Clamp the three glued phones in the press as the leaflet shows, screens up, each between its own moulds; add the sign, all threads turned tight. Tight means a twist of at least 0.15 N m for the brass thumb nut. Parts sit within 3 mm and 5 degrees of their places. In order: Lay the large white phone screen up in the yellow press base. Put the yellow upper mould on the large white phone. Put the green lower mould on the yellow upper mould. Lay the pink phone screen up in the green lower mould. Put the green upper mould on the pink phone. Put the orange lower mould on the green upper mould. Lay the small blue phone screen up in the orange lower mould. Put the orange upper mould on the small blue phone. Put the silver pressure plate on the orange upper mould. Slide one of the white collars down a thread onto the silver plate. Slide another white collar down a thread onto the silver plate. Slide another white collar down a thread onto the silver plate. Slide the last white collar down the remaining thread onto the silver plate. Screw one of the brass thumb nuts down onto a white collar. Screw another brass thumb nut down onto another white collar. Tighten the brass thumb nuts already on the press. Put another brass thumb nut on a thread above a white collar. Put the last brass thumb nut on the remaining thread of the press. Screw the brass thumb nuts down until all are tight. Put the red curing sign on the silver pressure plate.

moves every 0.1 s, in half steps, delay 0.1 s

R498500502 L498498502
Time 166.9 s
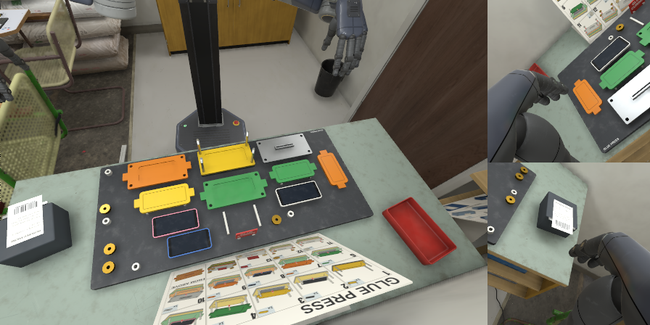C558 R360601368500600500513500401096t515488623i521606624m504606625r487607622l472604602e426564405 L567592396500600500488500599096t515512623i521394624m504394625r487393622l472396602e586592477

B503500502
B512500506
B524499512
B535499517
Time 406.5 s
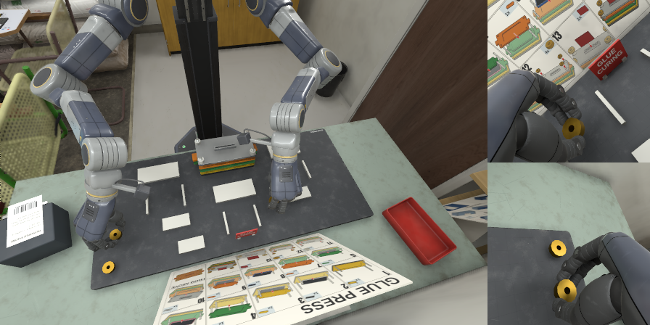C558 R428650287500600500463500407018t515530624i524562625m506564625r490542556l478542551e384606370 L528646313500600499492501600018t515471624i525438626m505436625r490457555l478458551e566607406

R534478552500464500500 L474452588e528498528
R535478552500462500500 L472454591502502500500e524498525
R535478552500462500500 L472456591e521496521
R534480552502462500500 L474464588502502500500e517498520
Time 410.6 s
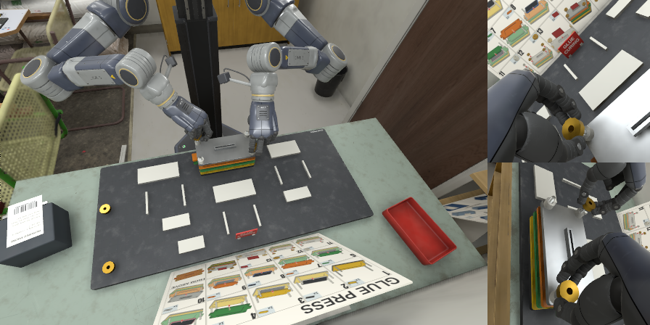C558 R472636358500600500596500473017t514531623i524560625m506565625r490543556l478542551e373607378 L515635349500600499495501600018t516471624i524439626m506436625r490457555l478458551e575610418

hold
R500500502
L499510504
L499498504
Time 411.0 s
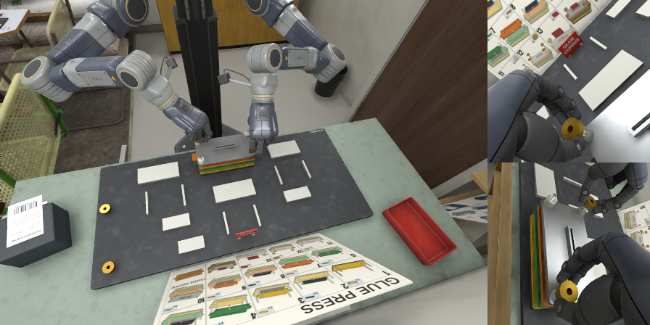C558 R472637358500600500596500473017t514531624i524560625m507565625r490543556l478542551e373607378 L515635348500600499495501600018t515471624i524439625m506437625r490457555l478458551e575610418

L501488504
L511484505
L517482506
L513488504
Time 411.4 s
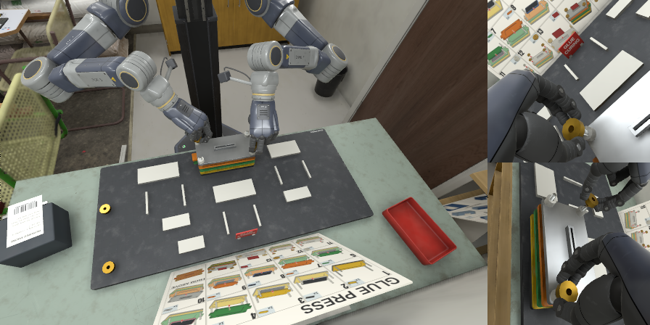C558 R472637358500600500596500473017t515530624i524560624m507565625r490543556l478542551e373607378 L516633349500600500495500600019t515471624i524439626m506436625r490457555l478458551e576609417

hold
hold
L500500502
hold
Rt503519494i499495499m499488495 L492506501
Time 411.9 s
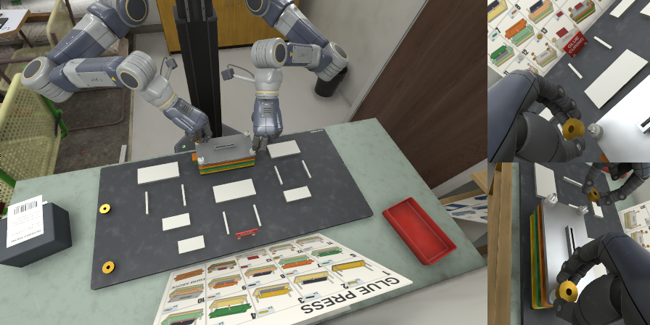C558 R472637358500600500596500473017t515530624i524560624m507565625r490543556l478542551e373607378 L518632349500600500495500600019t515471624i524439626m506436625r490457555l478458551e576609418

L484512500t503480494
L484514500e495500493
L490512501
L496510503
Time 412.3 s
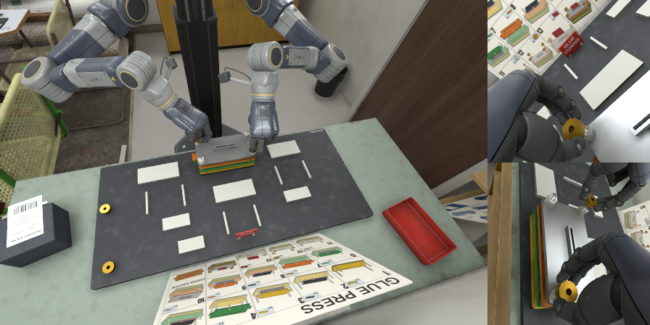C558 R472637358500600500596500473017t515530624i524560625m507565625r490543556l478542551e373607378 L515634349500600500495500600019t516472624i524439626m506437625r490457555l478458551e575609417

L498514502
hold
hold
L498498502
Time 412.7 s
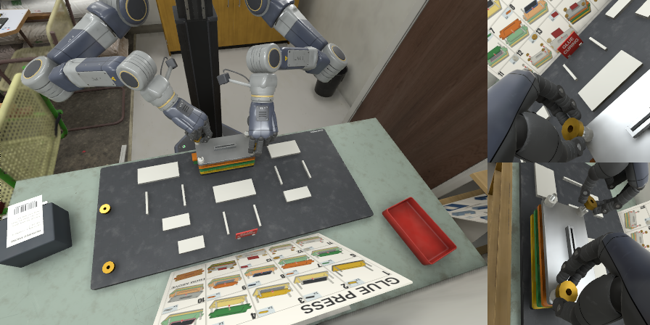C558 R472637358500600500596500473017t515530624i524560625m507565625r490543556l478542551e373607378 L515635348500600499495501600018t515472624i524439625m506437625r490457555l478458551e575610417

L500486502
L510484501
L518484501
R500498502500500500500 L514490502
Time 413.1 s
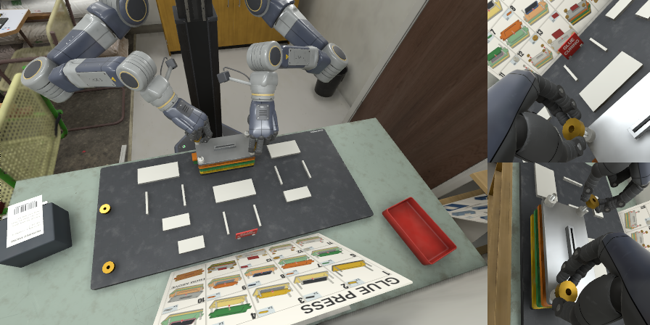C558 R472637358500600500596500473017t516530624i524560625m507565625r490543556l478542551e373607378 L515633348500600500495500600019t516472624i524439626m506437625r490457555l478458551e575609417

L506496501
hold
hold
L493506505
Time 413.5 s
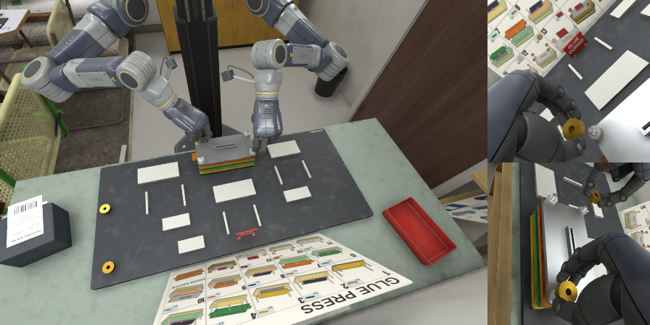C558 R472637358500600500596500474017t516530624i524560625m507565625r490543556l478542551e373607378 L517632348500600500495500600019t516472624i524439626m506437625r490457555l478458551e576608418

L485512506
L484512504
L490512503
L496512503
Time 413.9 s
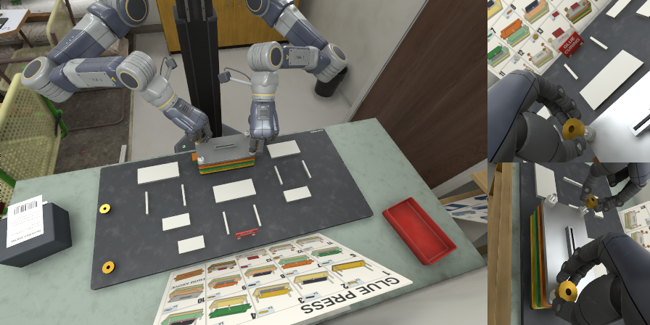C558 R472637358500600500596500474017t516530624i524560625m507565625r490543556l478542551e373607378 L515634348500600500495500600019t516472624i524439626m506437625r490457555l478458551e575610417

L501512504
L501512504
Rt501519493
hold
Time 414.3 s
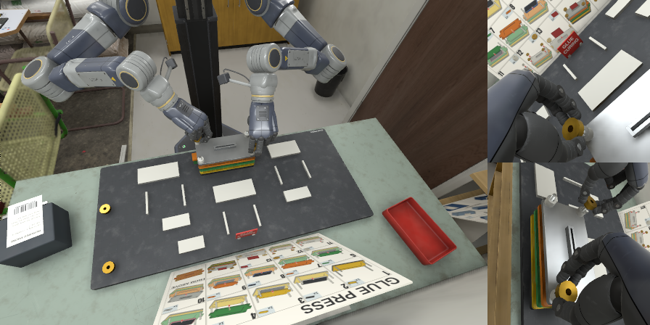C558 R472637358500600500596500474017t516530624i524560625m507565625r490543556l478542551e373607378 L515635349500600499495501600018t516472624i524439626m506437625r490457555l478458551e575611418

hold
L498498502
L500486502e503486494
L510484501e506486499
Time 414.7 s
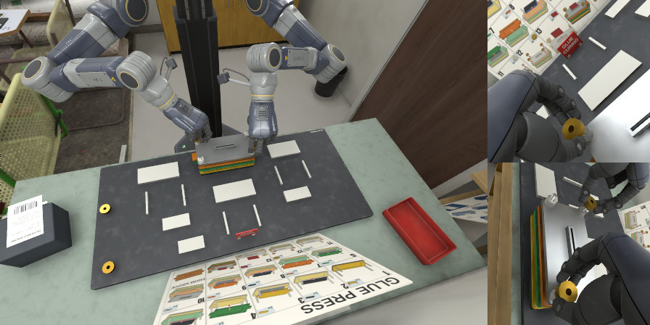C558 R472637358500600500596500474017t516530624i524560625m507564625r490543556l478542551e373607378 L515635349500600500495500600019t516472624i524439626m506437625r490457555l478458551e575610417

L518484499e509492507
L514490500e507496505
hold
hold
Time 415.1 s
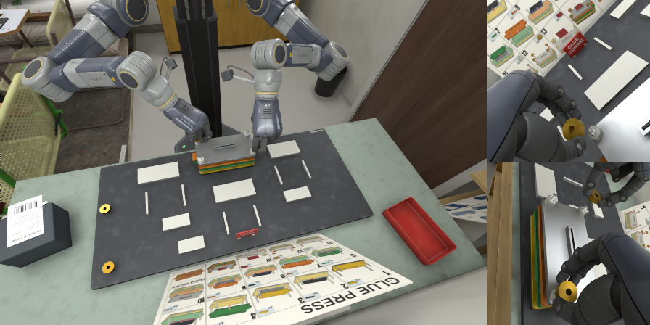C558 R472637358500600500596500474017t516530624i524560625m507564625r490543556l478542551e373607378 L517632348500600500495500600019t516472624i524439626m506437625r490457555l478458551e576608418

hold
L490506503
L482512502
L484512502
L492512503
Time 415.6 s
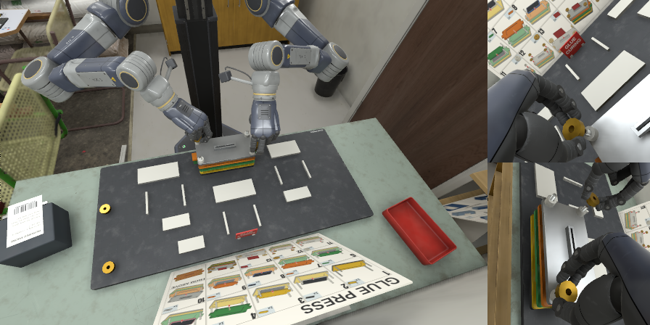C558 R472637358500600500596500474017t516530624i524560625m507564625r490543556l478542551e373607378 L515634348500600500495500600019t516472624i524439626m506437625r490457555l478458551e575609417

Rt500519493 L496512503
L498512502
Lt501480494m500508497
hold
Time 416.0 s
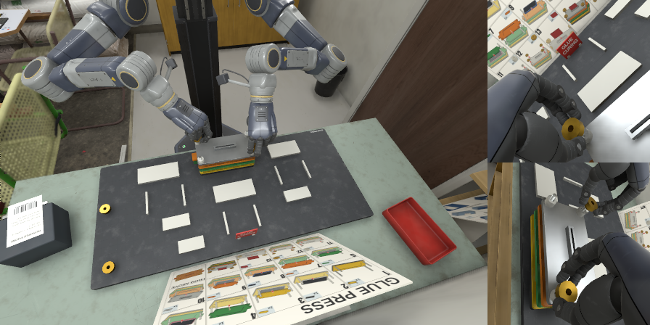C558 R472637358500600500596500474017t515530624i524560625m507565625r490543556l478542551e373607378 L514635348500600499495501600019t516472624i524439626m506437625r490457555l478458551e575610417

L501510504
hold
L501508504
L501496504
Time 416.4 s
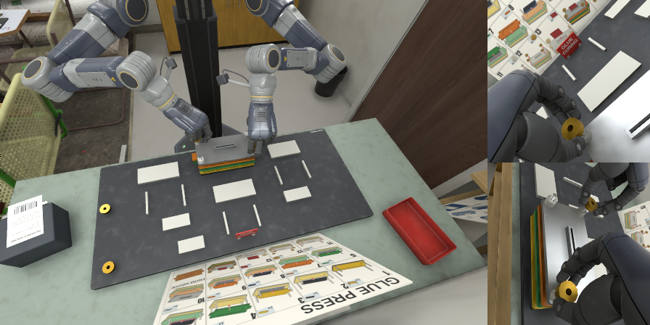C558 R472637358500600500596500474017t515530624i524560625m507565625r490543556l478542551e373607378 L514635348500600499495501600019t515471624i524439626m506437625r490457555l478458551e575610417

L503486504
L512482500
L520484501
L514490502
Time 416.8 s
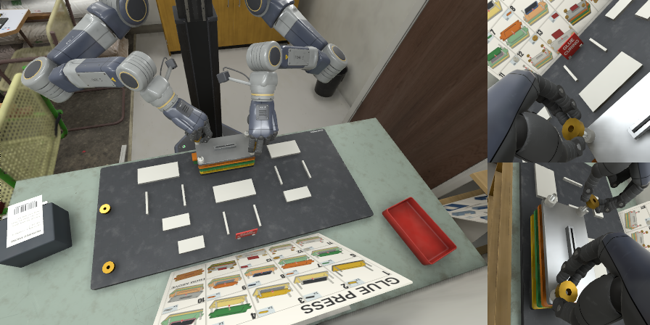C558 R472637358500600500596500474017t516530624i524560625m507564625r490543556l478542551e373607378 L515633348500600500495500600019t515472624i524439626m506436625r490457555l478458551e575609417

L504496501
hold
hold
L491504505492498499500
